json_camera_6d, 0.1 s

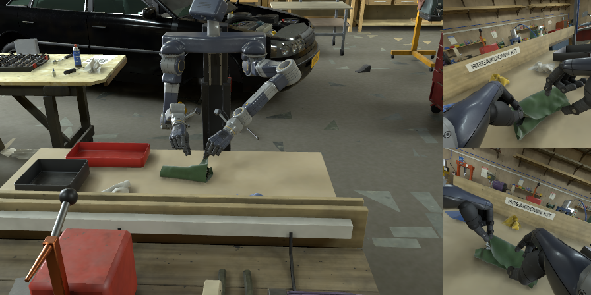R -151 22 1924, 31 95 -2, -18 4 -98, 21, tips 15 21 124, 15 72 126, 6 44 74, -10 40 66, -21 40 59. L -67 38 1878, -49 81 32, 40 -11 91, 0, tips 13 -40 125, 17 -49 125, 6 -45 63, -10 -43 56, -22 -42 51. Base. Camera 1744, -1 -90 -43
{"right": {"position": [-0.151, 0.022, 1.924], "rotation": [0.933, -0.308, -0.185, -0.182, 0.039, -0.983], "gripper": 0.021, "thumb": [0.015, 0.021, 0.124], "index": [0.015, 0.072, 0.126], "middle": [0.006, 0.044, 0.074], "ring": [-0.010, 0.040, 0.066], "little": [-0.021, 0.040, 0.059]}, "left": {"position": [-0.067, 0.038, 1.878], "rotation": [-0.774, -0.571, 0.272, 0.403, -0.113, 0.908], "gripper": 0.000, "thumb": [0.013, -0.040, 0.125], "index": [0.017, -0.049, 0.125], "middle": [0.006, -0.045, 0.063], "ring": [-0.010, -0.043, 0.056], "little": [-0.022, -0.042, 0.051]}, "base": [0.000, 0.000, 0.000]}

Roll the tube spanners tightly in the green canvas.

{"right": {"position": [-0.149, 0.021, 1.932], "rotation": [0.936, -0.308, -0.171, -0.179, 0.002, -0.984], "gripper": 0.022, "thumb": [0.015, 0.021, 0.125], "index": [0.015, 0.072, 0.126], "middle": [0.006, 0.044, 0.074], "ring": [-0.010, 0.040, 0.066], "little": [-0.021, 0.040, 0.059]}, "left": {"position": [-0.071, 0.033, 1.869], "rotation": [-0.770, -0.580, 0.265, 0.409, -0.130, 0.903], "gripper": 0.000, "thumb": [0.020, -0.078, 0.105], "index": [0.025, -0.015, 0.104], "middle": [0.006, -0.045, 0.063], "ring": [-0.010, -0.043, 0.056], "little": [-0.021, -0.041, 0.051]}, "base": [0.000, 0.000, 0.000]}
